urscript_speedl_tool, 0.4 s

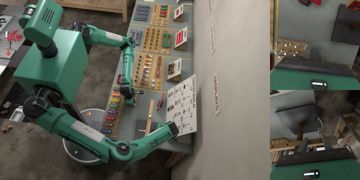R 109 1152 353, -48 88 8, -16 0 -99, 50. L 4 1204 612, 26 96 -4, -17 0 -99, 26. Base. Camera 1299, 1 85 52, 100 -1 0

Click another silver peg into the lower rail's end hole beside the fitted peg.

speedl(in_tool([0.000, -0.001, 0.000, 0.00, 0.00, 0.00]), a=5) # right
rq_move(138) # right
speedl(in_tool([-0.023, -0.086, 0.008, -0.01, -0.54, 0.00]), a=5) # left
rq_move(194) # left
set_base([0.000, 0.000, 0.000])
